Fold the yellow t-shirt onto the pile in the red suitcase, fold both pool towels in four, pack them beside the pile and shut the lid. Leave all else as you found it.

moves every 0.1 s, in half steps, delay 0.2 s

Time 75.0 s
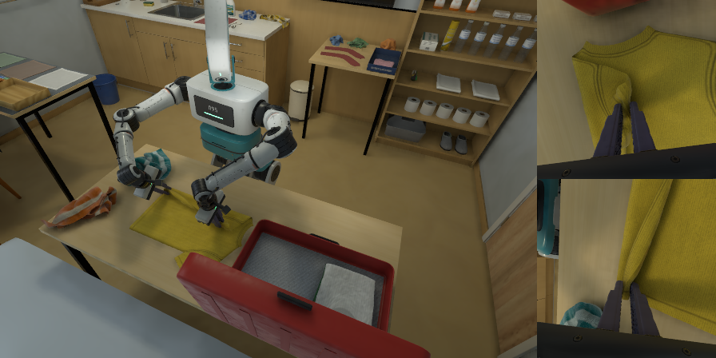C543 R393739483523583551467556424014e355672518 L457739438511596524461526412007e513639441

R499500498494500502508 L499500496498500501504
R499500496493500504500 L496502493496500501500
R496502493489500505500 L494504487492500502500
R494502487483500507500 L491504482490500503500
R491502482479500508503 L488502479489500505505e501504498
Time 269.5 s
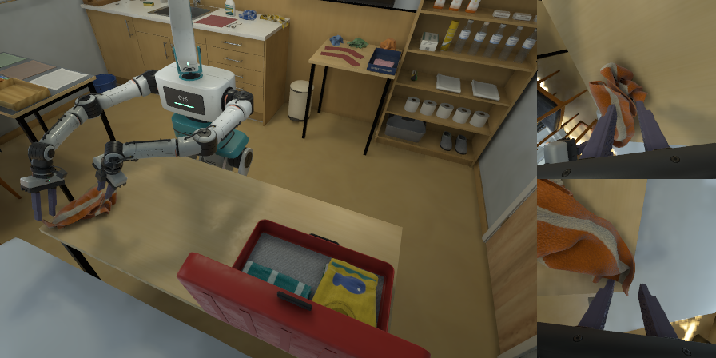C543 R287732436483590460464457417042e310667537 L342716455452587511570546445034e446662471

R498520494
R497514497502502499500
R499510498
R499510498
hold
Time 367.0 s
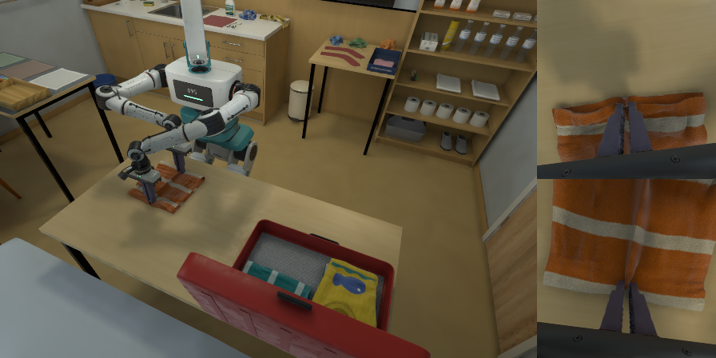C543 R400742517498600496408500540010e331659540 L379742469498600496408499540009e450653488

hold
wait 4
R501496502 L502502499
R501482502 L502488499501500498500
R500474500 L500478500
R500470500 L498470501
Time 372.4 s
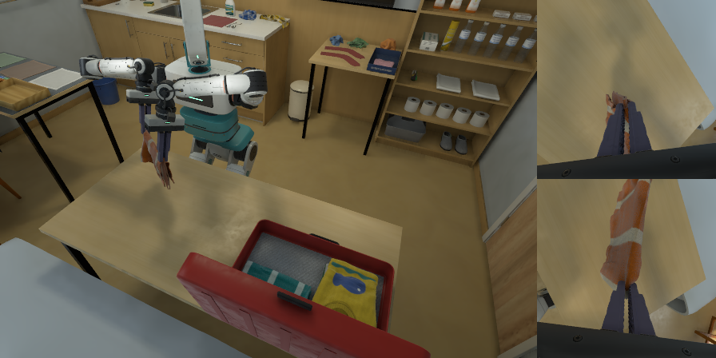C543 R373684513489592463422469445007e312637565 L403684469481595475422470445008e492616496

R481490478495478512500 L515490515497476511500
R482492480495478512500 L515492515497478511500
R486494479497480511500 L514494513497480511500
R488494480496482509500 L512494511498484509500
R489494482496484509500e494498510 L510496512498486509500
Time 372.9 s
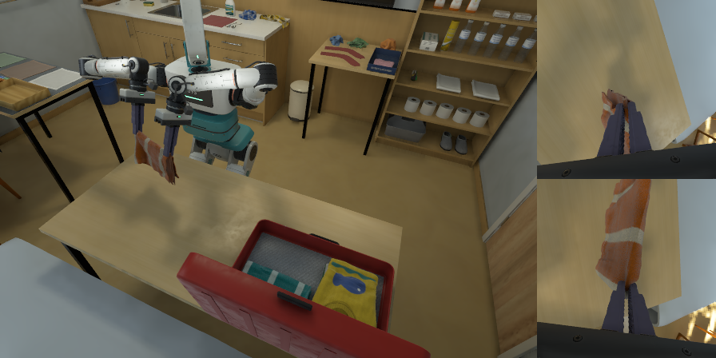C543 R367680506488589456444457429007e310638567 L408680473475591466444458429008e500612501

R489496484496486507500 L508496512498486507500
R492496486498488507500 L507496510500486506500
R494496487498488507500 L505496509500488506500
R494498487498490507500 L507498509500490506500
R495498489499492504500 L507498509499490504500
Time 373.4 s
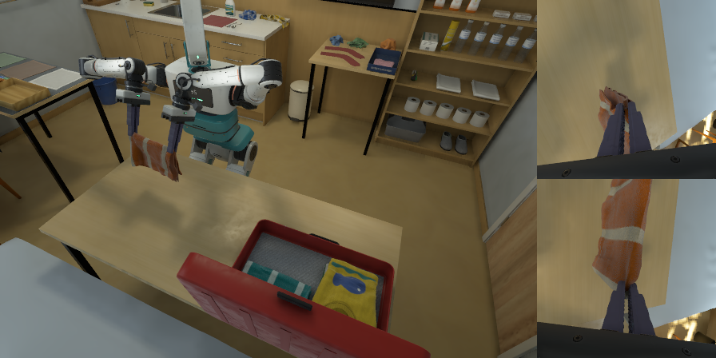C543 R365679502488587452457452423007e309639569 L411679476473588461457452424008e504611504

R496498495499494502500 L503498503499494502500e501490510
hold
R500500500 L500500500
hold
hold
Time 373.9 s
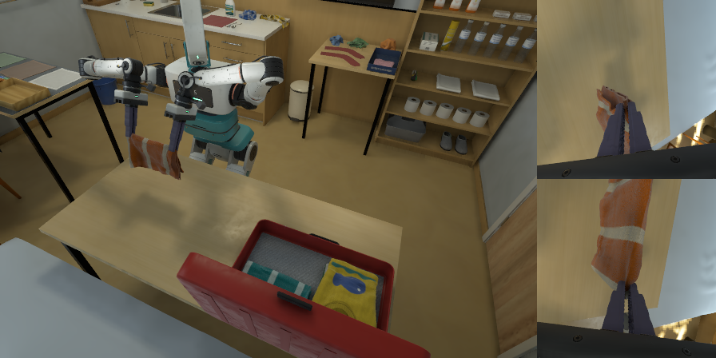C543 R363679500488586450465450421007e308639569 L412678478472586458465450421008e505609506

hold
hold
hold
hold
hold
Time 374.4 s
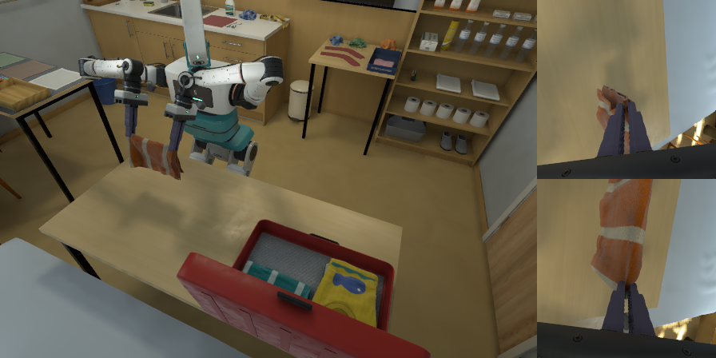C543 R363679499488586450465450421007e308639569 L412679478472586458465450421008e505609506

hold
hold
hold
B500500504
B500500511
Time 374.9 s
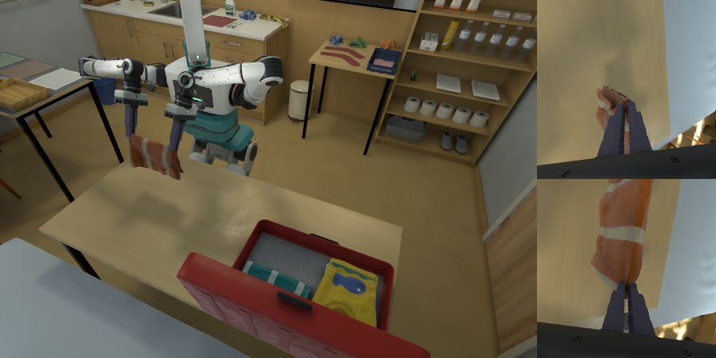C543 R363679499488586450465450421007e308639569 L412679478472586458465450421008e505609506

B500500518
B500500524
B500500530
L502500501 B500500536
R502500499 B500500542
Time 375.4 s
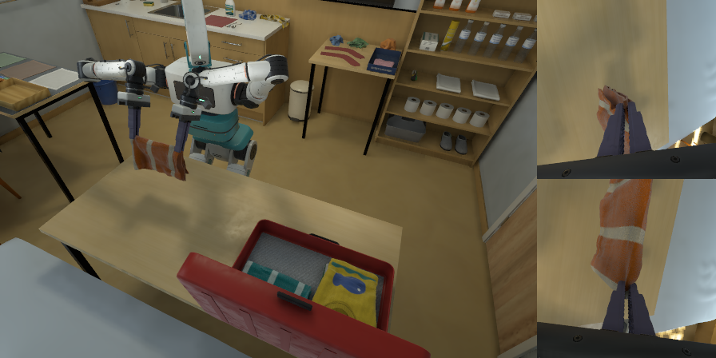C543 R369679495491586450470450419007e310639563 L419679477475586456470450419008e509609509

B500500548
B500500554
L502500499 B500500559
L502500499500498500500 B500500563
B500500567
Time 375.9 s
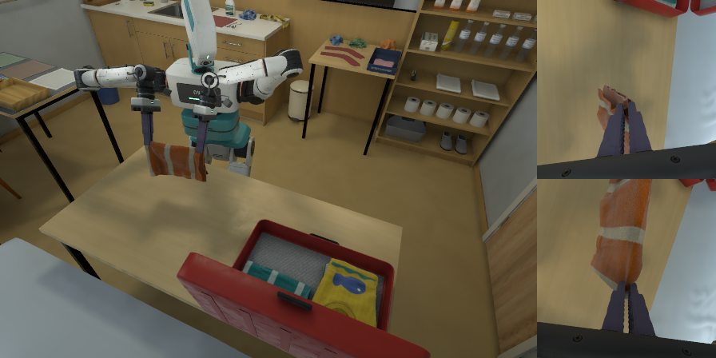C543 R386679486499586449483450415007e317639542 L438679476482586453483450415007e523609524

R500498500 B500500570
B500500574
B500500577
R500500500 B500500579
B500500581
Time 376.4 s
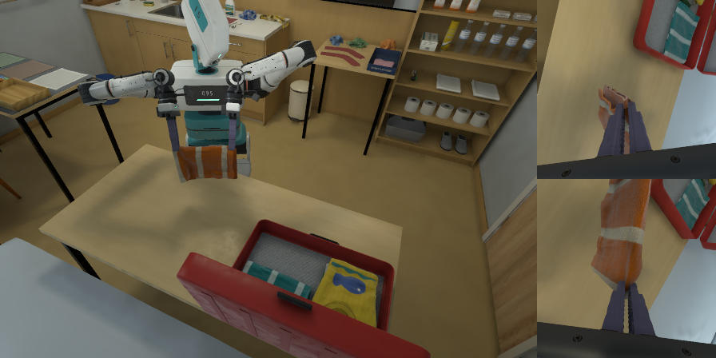C543 R419679478514586451508450414007e334639514 L472679483497586450509450414007e538609549

B500500583
B500500583
L502498501 B500500583
R500500500 B500500583
B500500583
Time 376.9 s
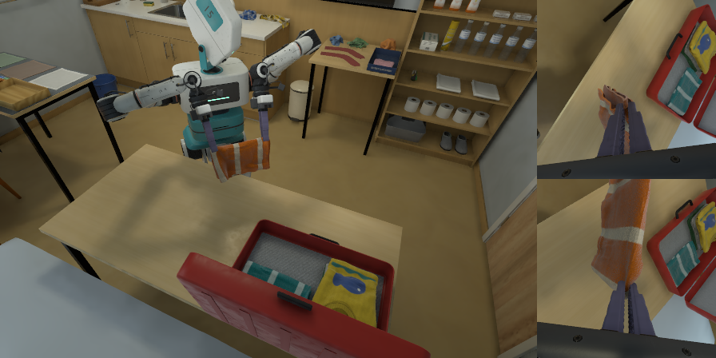C543 R452679478527586457532450420007e364639487 L501679498511586451532450420007e546609584

L500500500 B500500581
B500500579
B500500577
B500500574
B500500570
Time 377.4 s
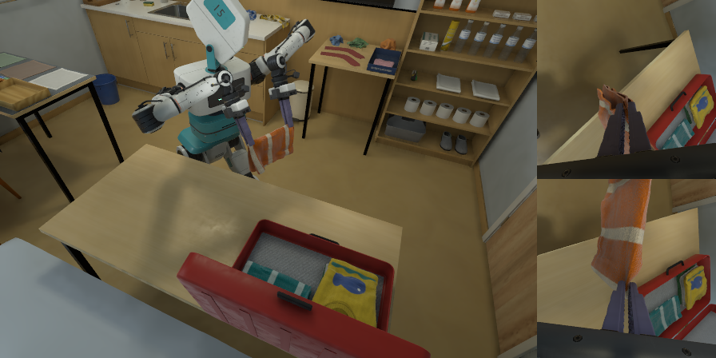C543 R490679492540586468557450436007e400639471 L530678527527586457558450435007e544609620

B500500567
B500500563
L500500500 B500500558
B500500553
R498500499 B500500548
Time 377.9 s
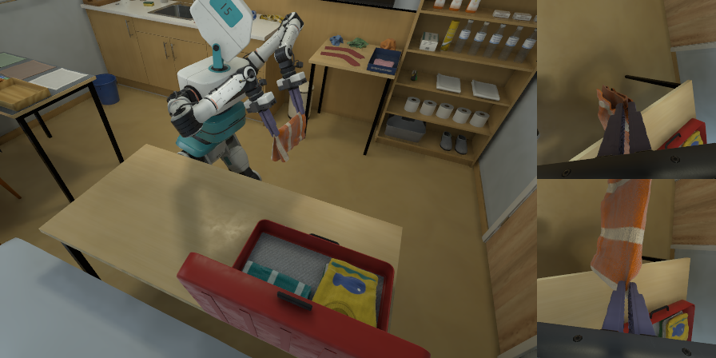C543 R513679508546586479571450451007e434639467 L543678552536586465571450451007e533609648

B500500542
L499500498 B500500536
B500500530
R499500498 B500500523
B500500517
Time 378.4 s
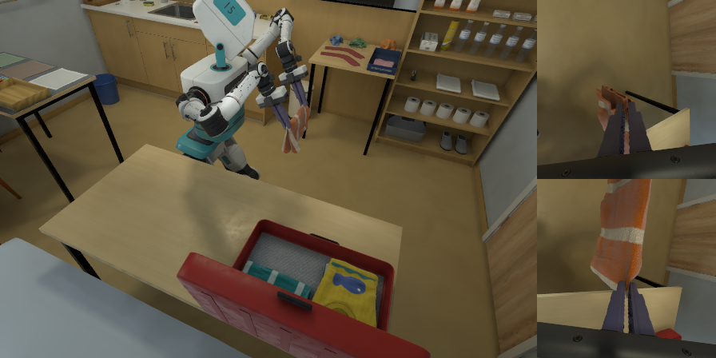C543 R527679525550586488579449465007e456639469 L549679573542586472579450465007e522609665

B500500511
R499500498
B504500500
B510500499
B517500500
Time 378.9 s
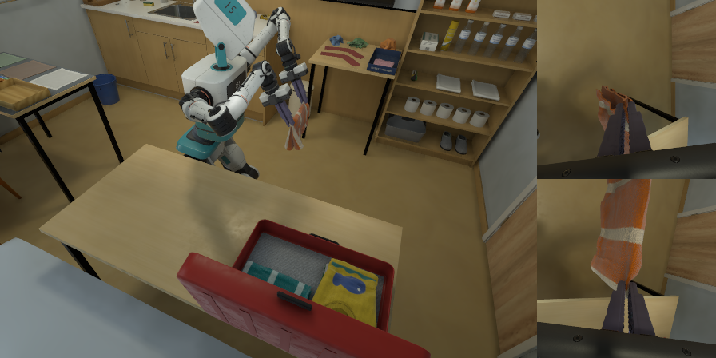C543 R530679529550586490580449469007e463639470 L550678578543586474581450469007e517609670

B524500500
B531500500
B537500500
B543500500
B548500500
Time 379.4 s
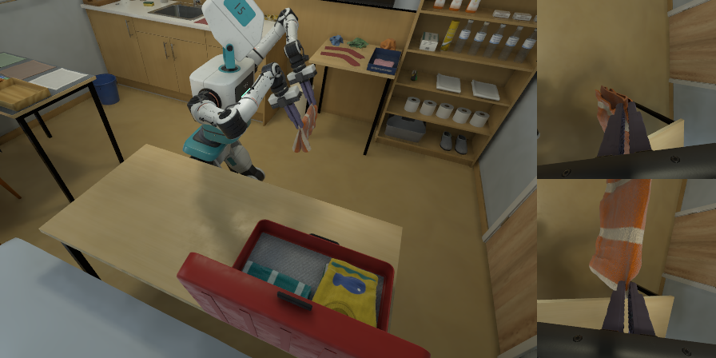C543 R539679525550586490580449469007e473639467 L559678574543586474581450468007e527609666

B553500500
B558500500
B562500500
B565500500
L500500500 B567500500
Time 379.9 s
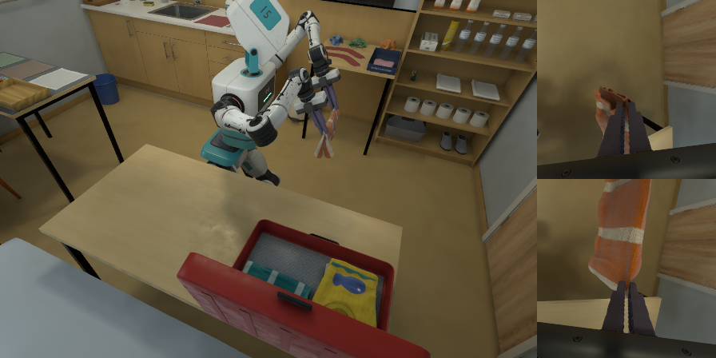C543 R568679514550586490580449469007e498639457 L588678563543586474581450468007e553609656

B569500500
B570500499
B571500499
B571500500
B570500500
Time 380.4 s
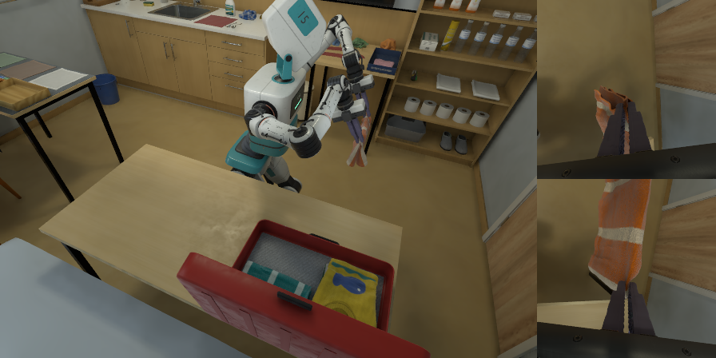C543 R604679500550586490580449468007e533639443 L623679549543586474581450468007e588609642

B569500500
B567500500
B563500500
B559500500
B555500500
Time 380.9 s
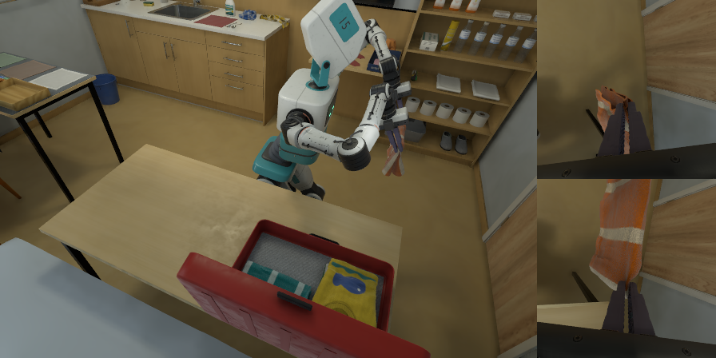C543 R639679486550586490580450468007e569639429 L659679535543586474581450468007e624609628

B551500500
B546500500
B540500500
B534499500
B528499499
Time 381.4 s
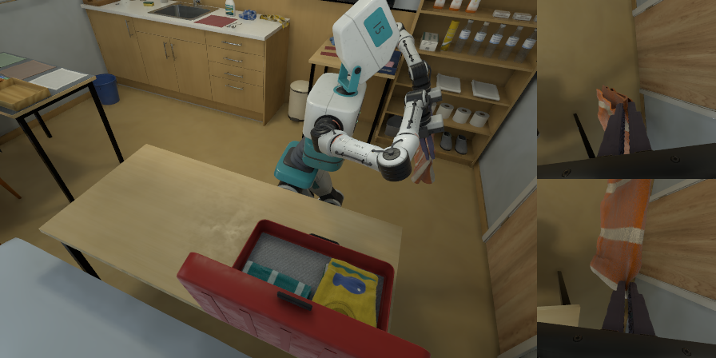C543 R664679477550586490580450468007e597639419 L683679526543586474581450468007e652609618

B521500499
B514501500
B507500501
B501500498
B499500493
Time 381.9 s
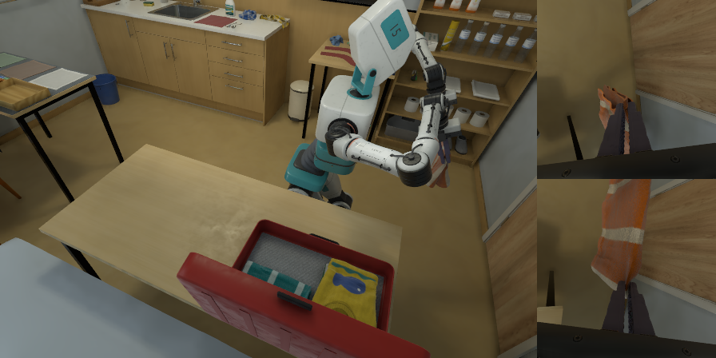C543 R677679471550586490580450468007e609639413 L697679521543586474581450468007e665609612

B500500487
R500500500 B501500480
R499500498 L501500498 B500500473
B500500466
B500500460
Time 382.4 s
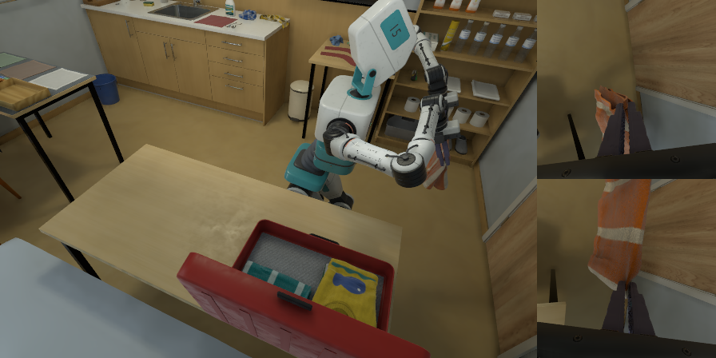C543 R674679467550586488579450465007e605639412 L696679515542586472579450464007e668609609

R499500498 B500500455
B500500449
L498500501500502500500 B500500444
L499500498 B500500439
B500500434
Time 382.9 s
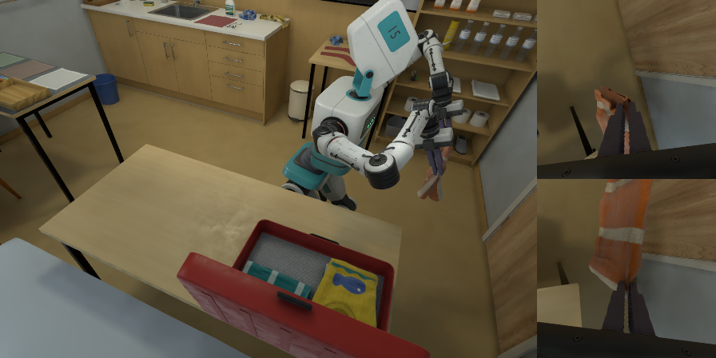C543 R660679452547586479572449452007e585639410 L690678495537586465572450452007e678609594

R498500499500502500500 B500500430
B500500427
B500500424
B500500422
B500500420
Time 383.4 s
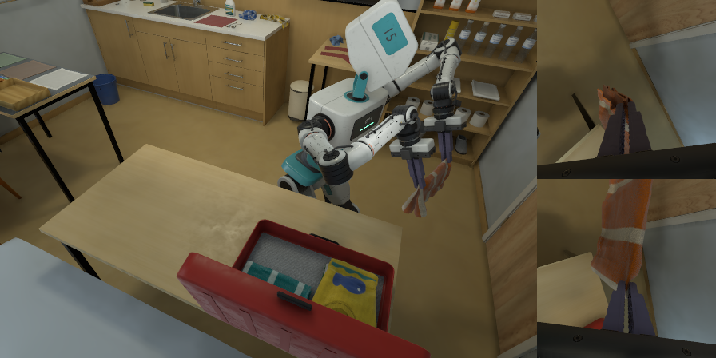C543 R635679434540586468556449435007e552639413 L676678468526586457556450434007e690609567

B500500418
B500500417
B500500416
B500500416
B500500417
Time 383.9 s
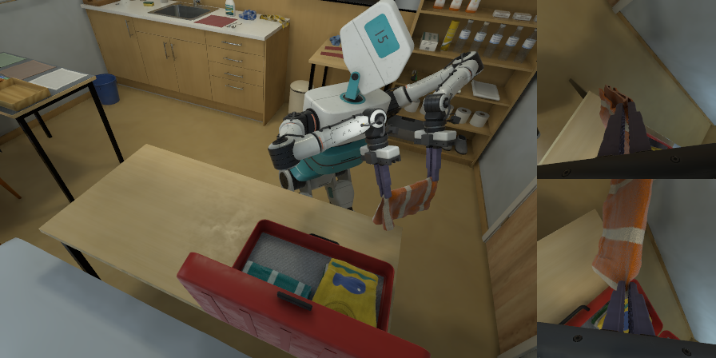C543 R600679422528586457533449420007e515639427 L650679441511587451533450420007e694609532

B500500419
B500500421
B500500423
B500500426
B500500429
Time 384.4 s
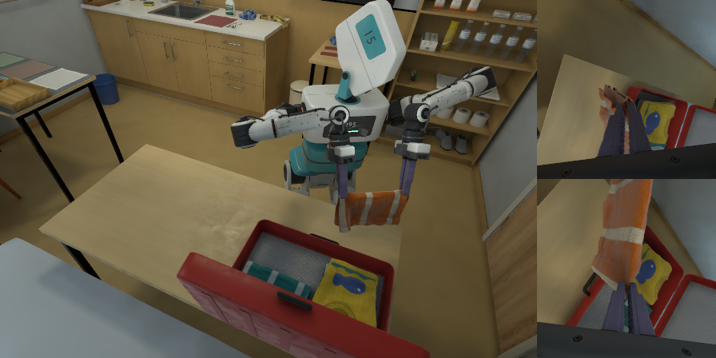C543 R564679421513586451507449414007e484639453 L617679425496587450507450413007e686609497

B500500433
B500500438
B500500442
B500500447
B500500453
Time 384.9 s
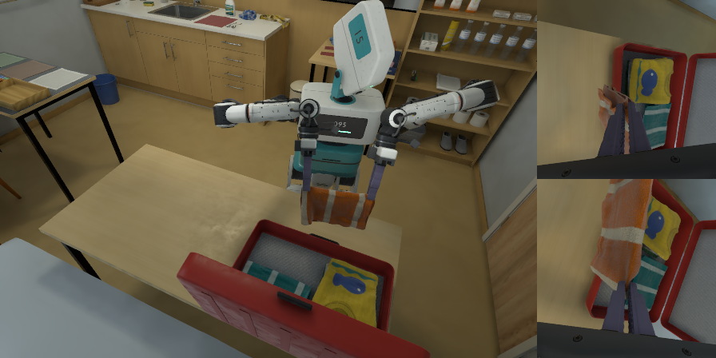C543 R537679428501586449487449415007e466639481 L589679419484587452486450414007e672609470

R502500499 B500500459
B500500464
L502500499 B500500470
B500500477
B500500484
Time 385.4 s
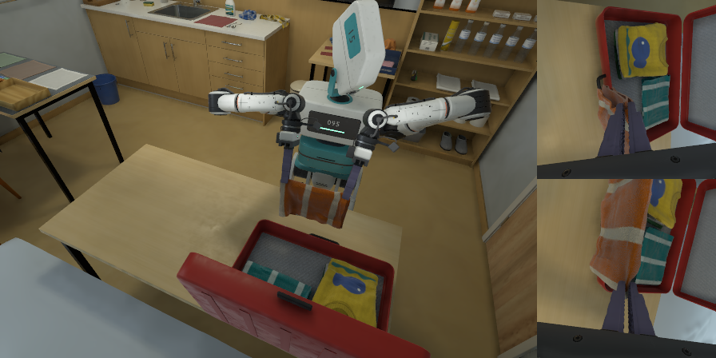C543 R518679438491586450471449419007e458639502 L567679420475586456471450418007e659609455

R501500498 L502500501 B500500491
B502500497
L502498499 B513500500
B527500501
B538500500
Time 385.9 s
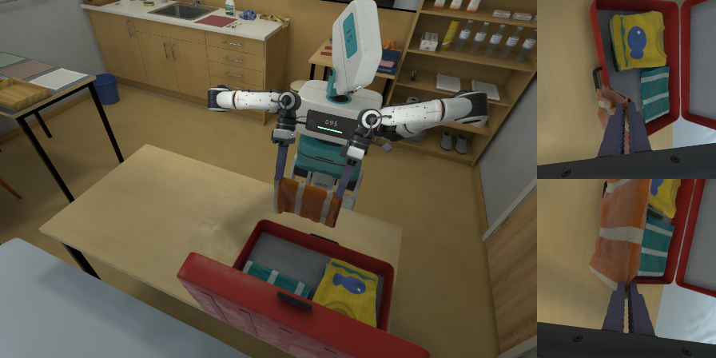C543 R513678440489586450468449420007e456639508 L563678420473586457467450420007e655609450

B538500500
B527500500
hold
hold
hold
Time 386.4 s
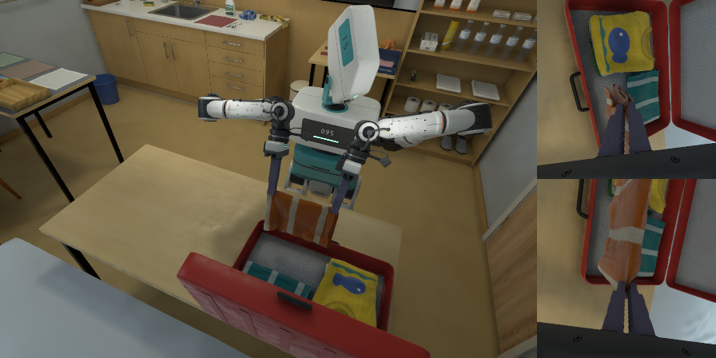C543 R507679424489586450468450420007e450639492 L556679404474587458467451419007e649609435

hold
hold
hold
hold
hold
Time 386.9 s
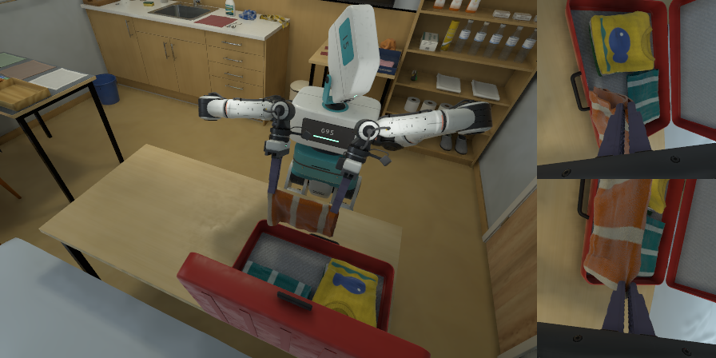C543 R508679425489586450468449420007e450639492 L557678405473586457467450420007e649609435

hold
hold
hold
hold
hold
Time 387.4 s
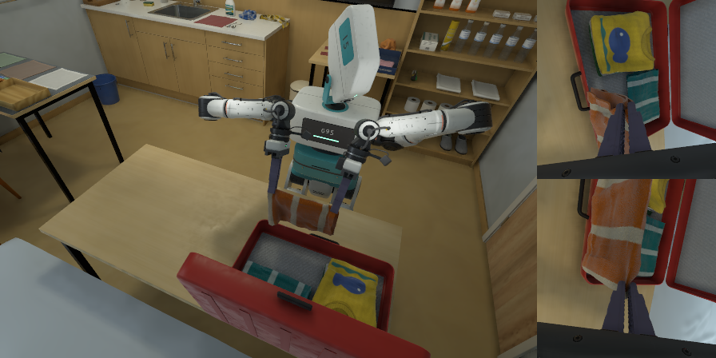C543 R508679425489586450468449420007e450639492 L557678405473586457467450420007e649609435

hold
hold
hold
hold
hold
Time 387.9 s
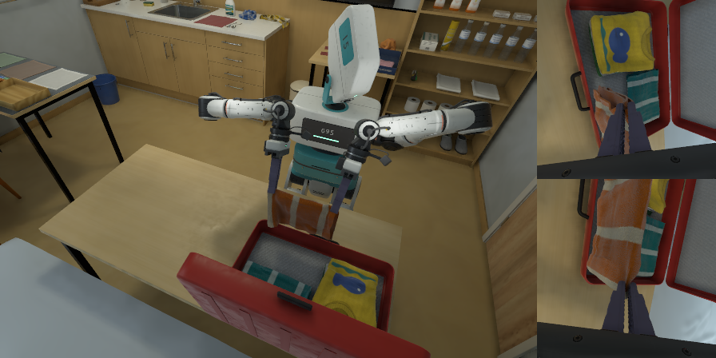C543 R507679425489586450468449420007e450639492 L557678405473586457467450420007e649609435

hold
hold
hold
hold
hold
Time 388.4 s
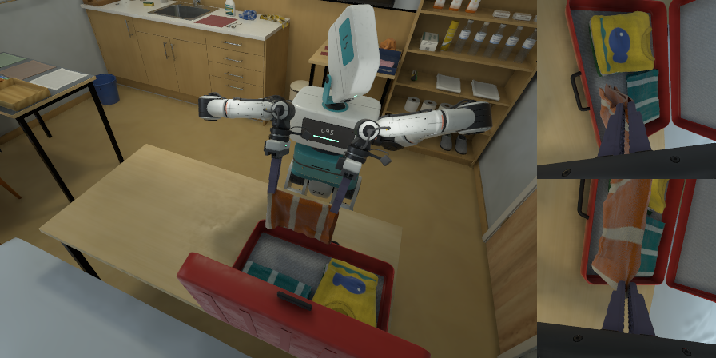C543 R507679425489586450468449420007e450639492 L557678405473586457467450420007e649609435

hold
hold
hold
hold
hold
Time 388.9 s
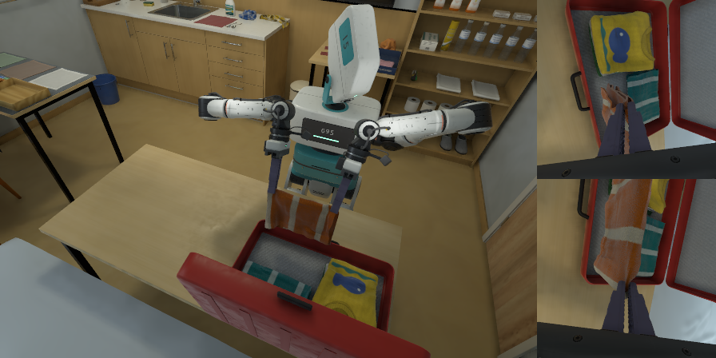C543 R508679425489586450468449420007e450639492 L557678405473586457467450420007e649609435

hold
hold
hold
hold
hold
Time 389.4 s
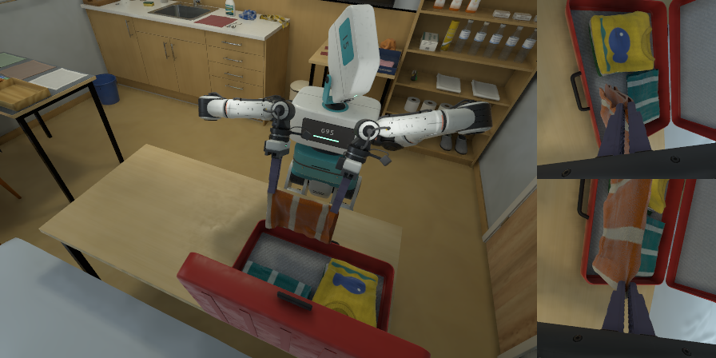C543 R508679425489586450468449420007e450639492 L557678405473586457467450420007e649609435

hold
hold
hold
hold
hold
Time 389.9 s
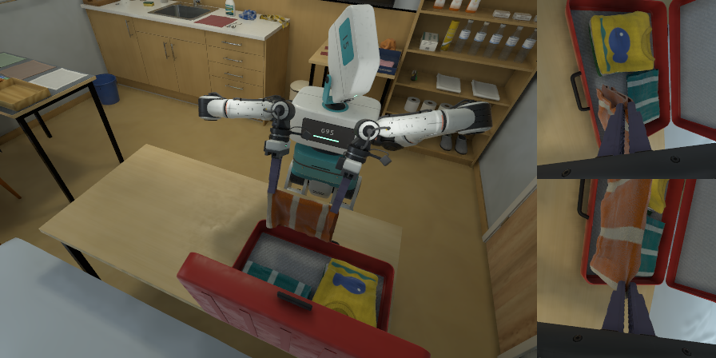C543 R508679425489586450468449420007e450639492 L557678405473586457467450420007e649609435

hold
hold
hold
hold
hold
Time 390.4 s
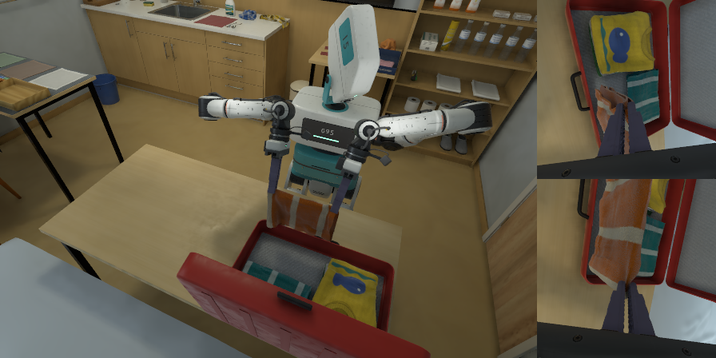C543 R508679425489586450468449420007e450639492 L557678405473586457467450420007e649609435

hold
R496500495 L498500494
R493500490 L494500487
R492502486 L491502484
R491500484500502500500 L491502484
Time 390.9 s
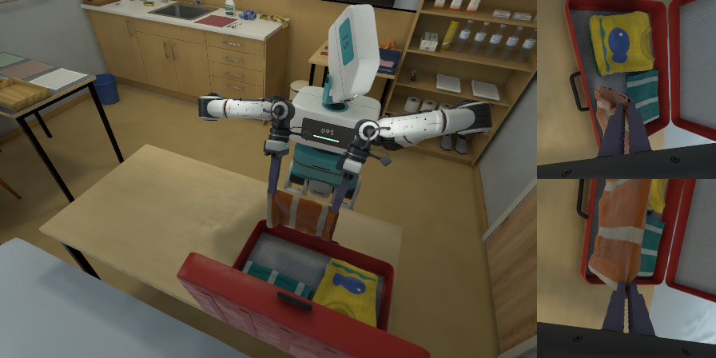C543 R507679424489586450468449420007e450639492 L556678404473586457467450420007e649609435

R491500482 L490500480
R490502480501502502500 L490500478
R487502477 L489502476
R487502475500502500500 L487504475499502498500
R486504473500502500500 L486504471
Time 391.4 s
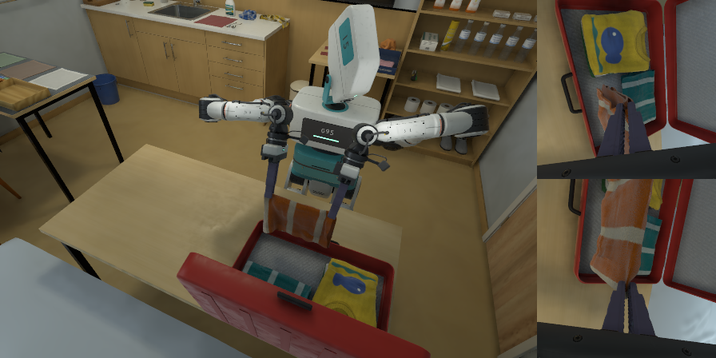C543 R505679420488586451467450420007e451640491 L554679399474587457467450420007e646610433

R486506471501504502500 L485506469e483502492
R485506469 L484506467
R482506468 L482508466498502501500
R480508466501502502500 L481510464
R482510466501504502500 L481510464
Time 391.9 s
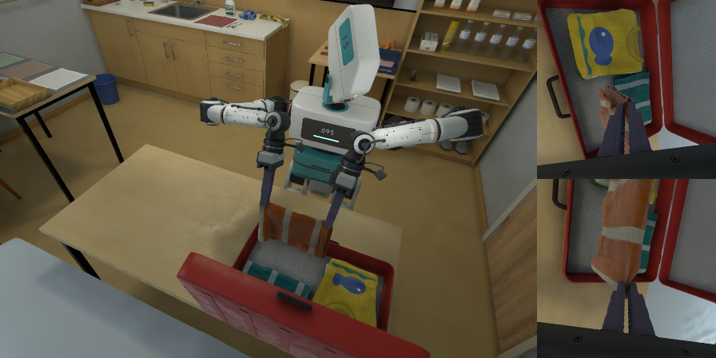C543 R501680411487586452466450420007e452641488 L549680390474587458466451420007e641612430

R484510465 L483510463
R482512466500502500500 L484512465499500498500
R482514466 L482514466e472508489
R482516468 L482518466e474508491
R485518469500502500500 L484520467500500500500
